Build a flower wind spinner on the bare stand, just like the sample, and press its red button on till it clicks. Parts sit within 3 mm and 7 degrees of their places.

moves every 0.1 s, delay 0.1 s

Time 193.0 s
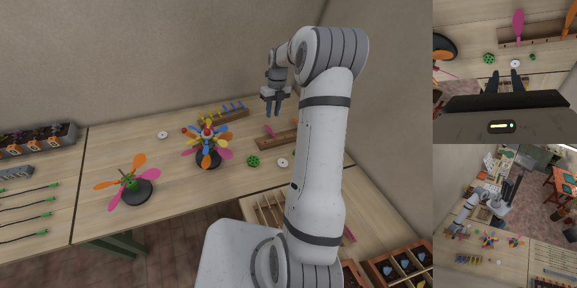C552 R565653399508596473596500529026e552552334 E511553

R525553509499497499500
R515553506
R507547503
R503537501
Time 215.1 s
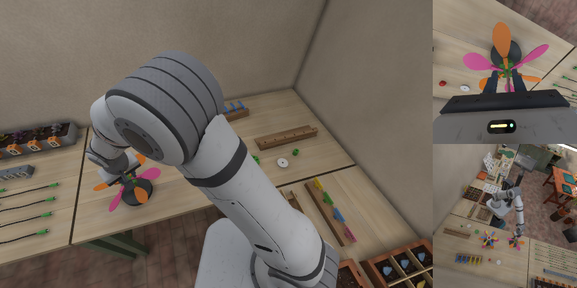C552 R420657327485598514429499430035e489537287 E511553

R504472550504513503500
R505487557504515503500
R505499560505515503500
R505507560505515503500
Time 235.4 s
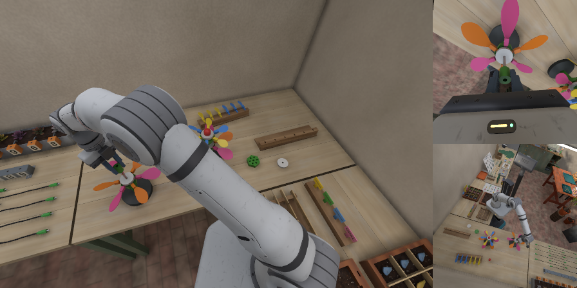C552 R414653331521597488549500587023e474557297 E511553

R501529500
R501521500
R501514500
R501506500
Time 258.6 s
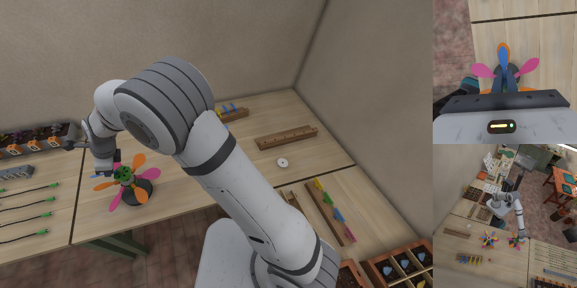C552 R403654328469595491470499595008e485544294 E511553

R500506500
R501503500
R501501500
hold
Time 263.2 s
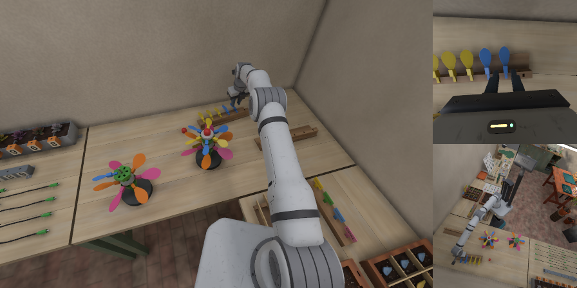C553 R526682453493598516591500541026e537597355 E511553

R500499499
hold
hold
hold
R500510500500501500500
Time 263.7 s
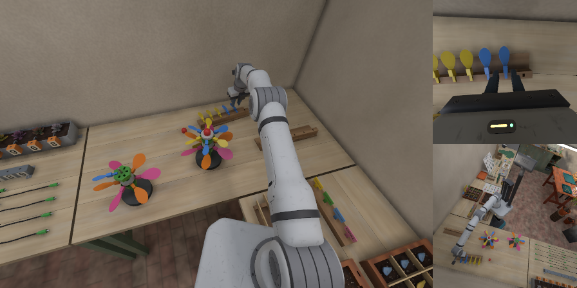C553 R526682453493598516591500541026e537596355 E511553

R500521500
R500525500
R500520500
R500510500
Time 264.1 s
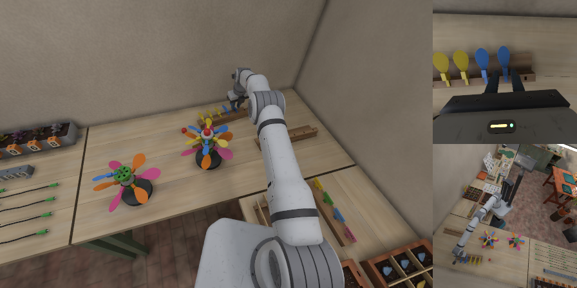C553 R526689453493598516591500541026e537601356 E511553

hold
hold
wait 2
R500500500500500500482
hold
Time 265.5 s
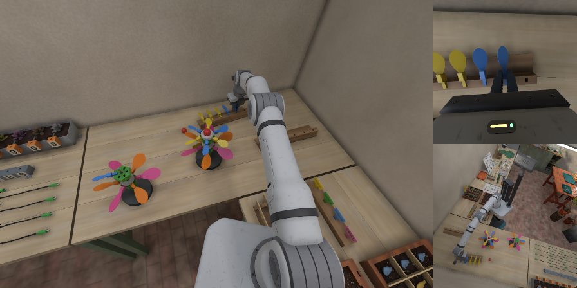C553 R526689453493598516591500541009e537602356 E511553

R484469489500503499500
R471468480500505499500
R459470471499506500500
R454475467500507500500
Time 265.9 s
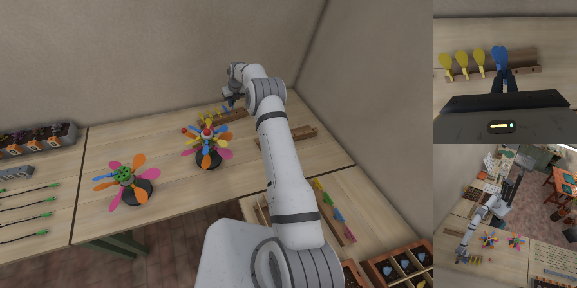C553 R517676447495598517593499536008e533587352 E511553

R452480466500508500500
R451483465500508500500
R451485465500507500500
R451486463499507501500
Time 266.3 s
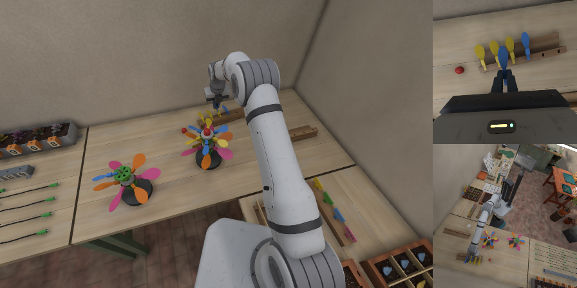C553 R496668432497598518597499525008e522569343 E511553

R452487462499507501500
R453487461500507500500
R454487460500507500500
R455487459500507500500
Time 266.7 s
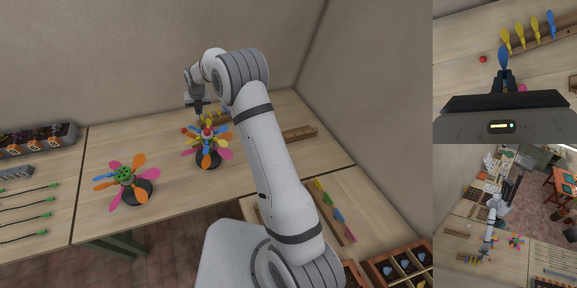C553 R475662415498598518599499514008e511559333 E511553

R456488458499507500500
R457488456499507500500
R458488455500506500500
R459488454500506500500
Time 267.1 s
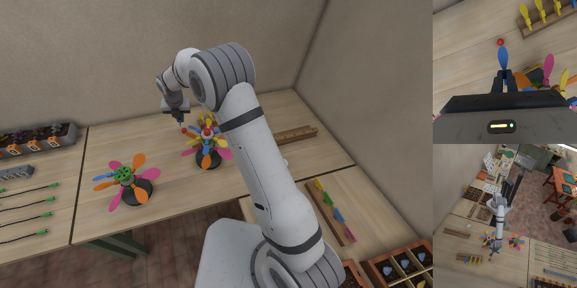C553 R457657396500598518600499503008e502552322 E511553

R460489454500506500500
R461489454500506500500
R461490453499506500500
R461490452499506500500
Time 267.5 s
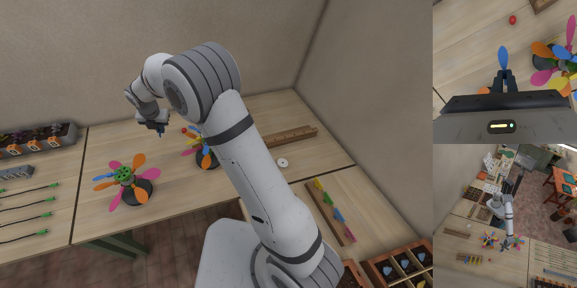C552 R440652376502598519600499494008e495547310 E511553

R461490452500506500500
R462492453500506501500
R463494455500506501500
R467498461500505500500
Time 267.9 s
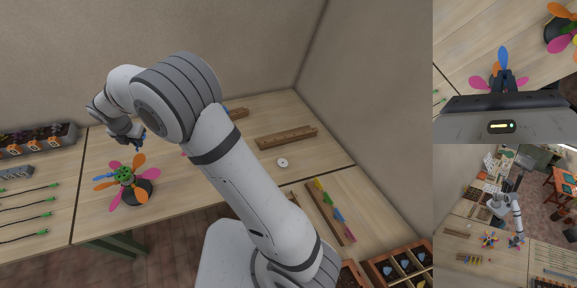C552 R423649355503598519599500485008e488545299 E511553

R473502467500504500500
R482506478
R491509488499501500500
R497507496
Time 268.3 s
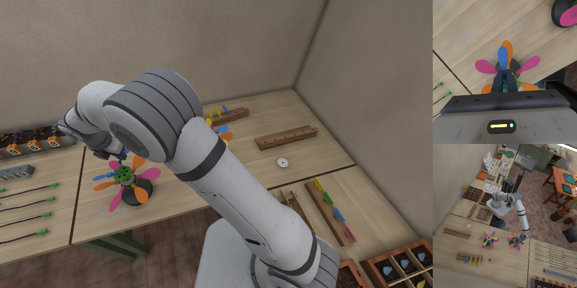C552 R413650343504598519598500480008e482546293 E511553

hold
hold
hold
hold
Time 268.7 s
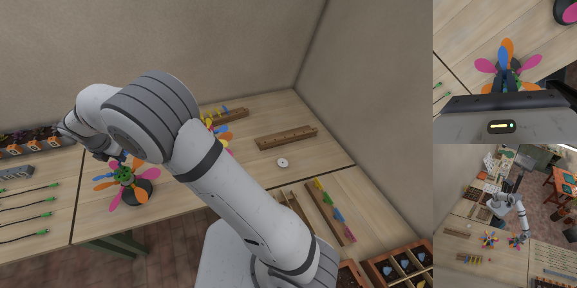C552 R413651342504598518598499480008e480547292 E511553

R505502498501502500500
R510504496501504500500
R508505497
R503506499
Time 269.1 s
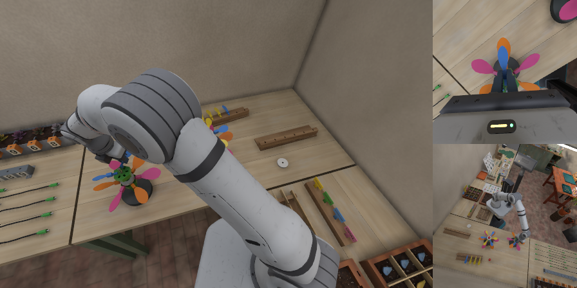C552 R415652341505598519597500477008e481546292 E511553

R500508500
R500508500
R500506500
R500504500
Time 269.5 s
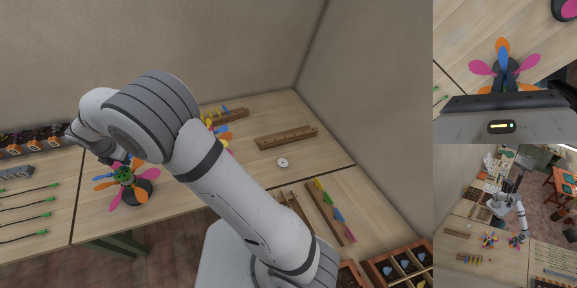C552 R415656341505598519597500477008e480547292 E511553

hold
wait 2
R500500500500500500512
hold
hold
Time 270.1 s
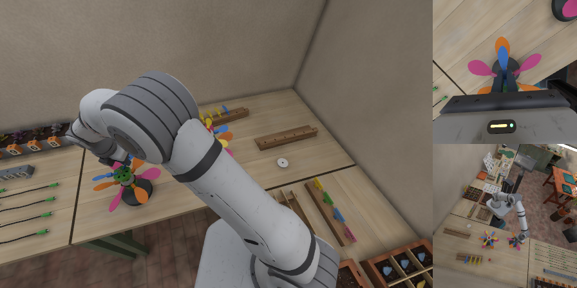C552 R415656341505598519597500477008e480548293 E511553

hold
hold
hold
R500494500
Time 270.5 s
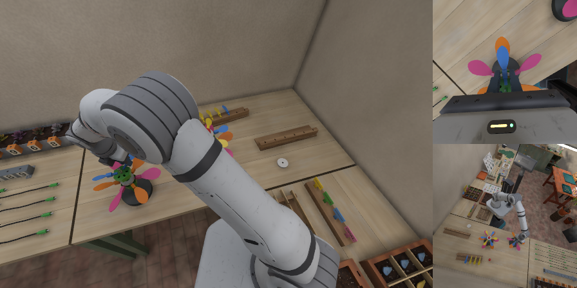C552 R415656341505598519597500477020e480548293 E511553

R501485501
R507481509500505500506
R518484524499513501500
R528491538497520501500
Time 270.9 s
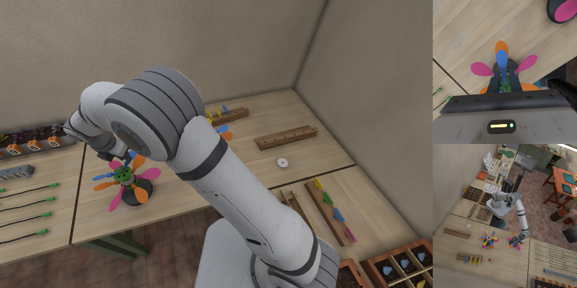C552 R417651344506598518596500471020e482546293 E511553

R534497547497524501500
R536502550497526501500
R537504550497526502500
R537505550498526502500
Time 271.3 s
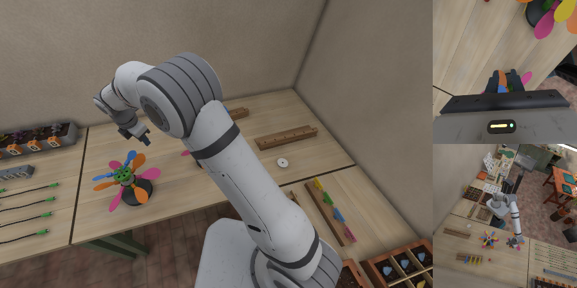C552 R432650364509599511579499439026e488547303 E511553

R537506549498526502500
R536507548498526502500
R537507548499527503500
R539507548499528503500
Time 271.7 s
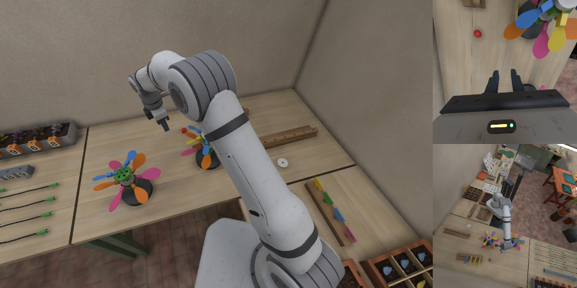C552 R448652385508600504550499413026e494553317 E511553

R540506547499528503500
R541507546500529503500
R542508544500530504500
R543508543500531504500
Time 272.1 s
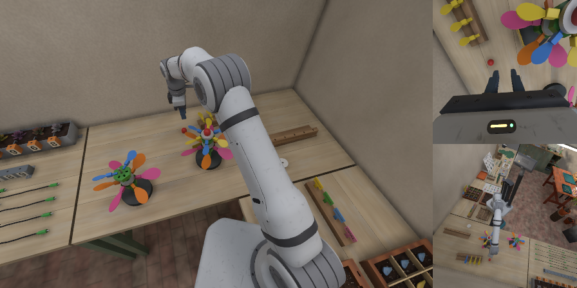C553 R465655406504600500508499400026e503561329 E511553

R544508542501531504500
R546508541502532504500
R548508539502534504500
R548510538503534504500
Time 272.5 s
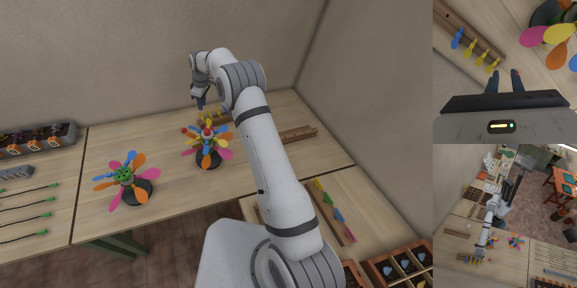C552 R484659424497600500461499408026e514569340 E511553

R548513537503534503500
R547518535503533502500
R544525533503531502500
R536531527503526502500
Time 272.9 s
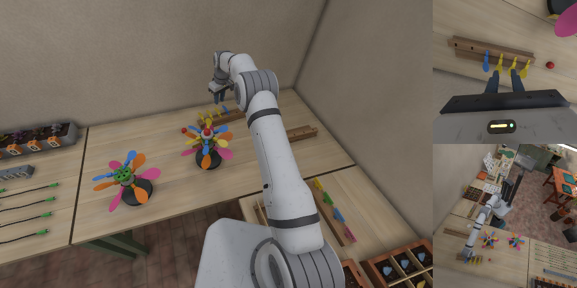C552 R505666440494600506421499438026e525579348 E511553

R525534518503518501500
R513530510502510500500
R505523504
R501514501
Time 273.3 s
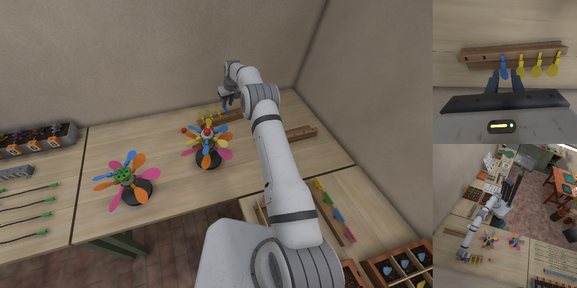C553 R514679447494599510409499459026e530592353 E511553

R500506500
R500500499
hold
hold
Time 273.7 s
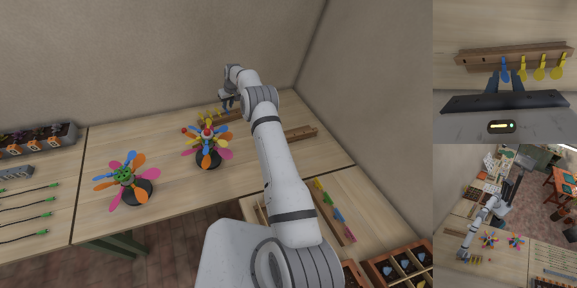C553 R514682448494599511409499458026e530595354 E511553

hold
R500510500500501500500
R501521501
R501524501500501500500
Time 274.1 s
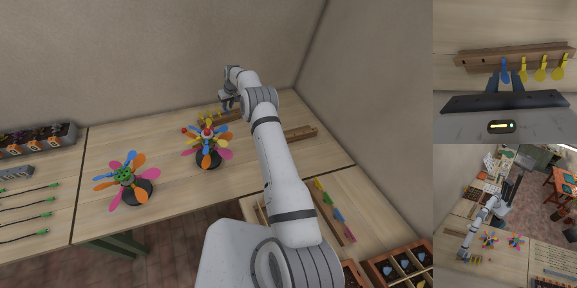C552 R514685448495599511409499459026e530595354 E511553

R501519500
R500510499
R500503500
hold
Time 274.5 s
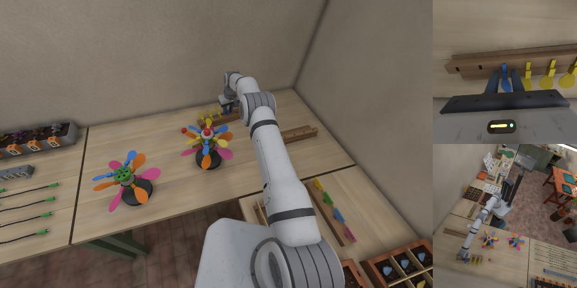C552 R515691448495599511408499460026e530601355 E511553

hold
hold
R500499500500500500482
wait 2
R500500499
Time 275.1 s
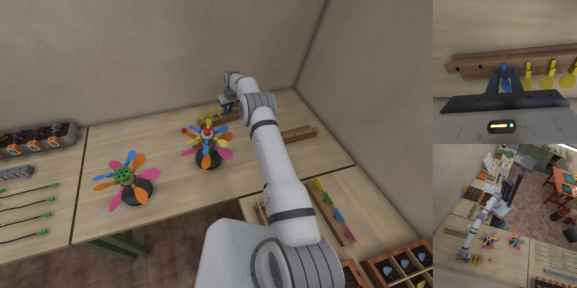C553 R515691448495599511408499460019e530601355 E511553

hold
hold
R500495500
R500487500
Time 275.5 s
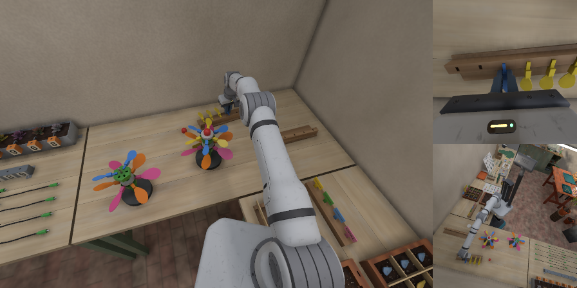C553 R515691448495599511409499460009e530601355 E511553

R497477498500496500497
R490469493500489500500
R482467488500479500500
R474470483500470500500
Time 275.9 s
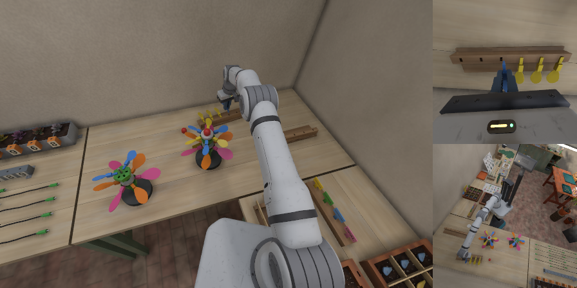C553 R512681446493599510414500449008e530594354 E511553

R469476480500465500500
R468481480500463500500
R468485480500463501500
R469487480500463501500
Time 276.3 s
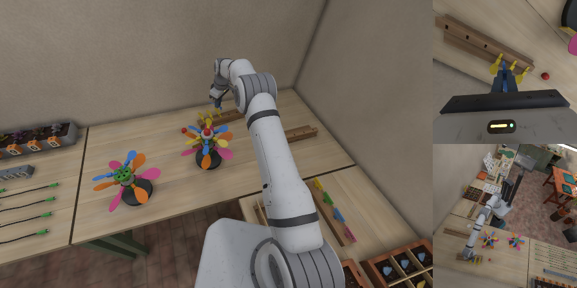C552 R499671438489599506451500413008e525582350 E511553

R469488479500463500500
R469489477500463500500
R468489474499464500500
R469489471499464500500
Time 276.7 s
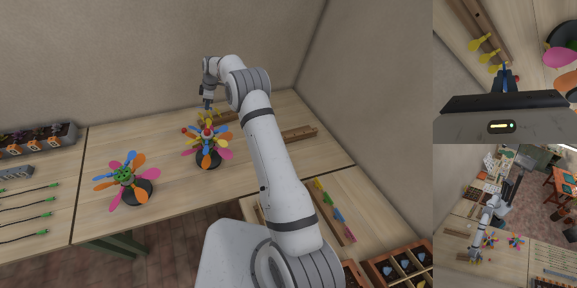C553 R486666428488599499504500400008e519576346 E511553

R469489469500463501500
R469489465500463501500
R468488461500463500500
R468488458500463500500
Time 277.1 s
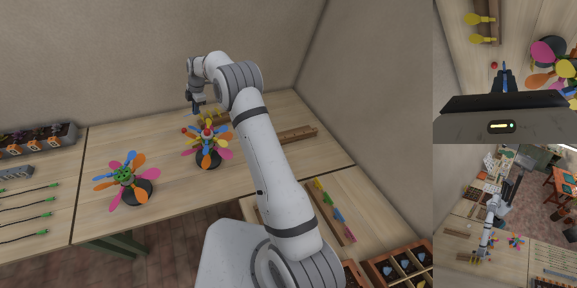C553 R472662414490599493556500417008e512569340 E511553

R468489454499463500500
R469489450499464500500
R470489446499465500500
R471489444500466500500
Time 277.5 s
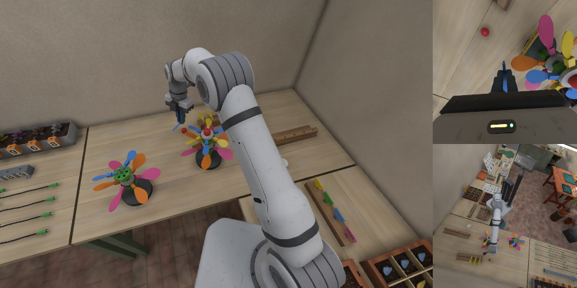C553 R458657393495599488591499459008e504560329 E511553

R471490444500467500500
R472490444499467500500
R472490444499467500500
R472490445499468500500
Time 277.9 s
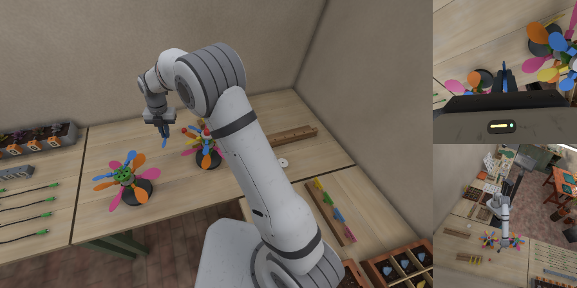C552 R446653368502599487600499508008e498550316 E511553

R472491445499468500500
R472492445499468500500
R474493449500471500500
R478494457500475500500
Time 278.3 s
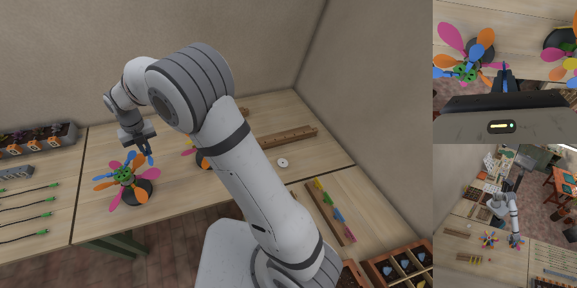C552 R435649344508599489585499553008e492544302 E511553

R483497467499481501500
R489500478499487500500
R494501488499492500500
R498501495
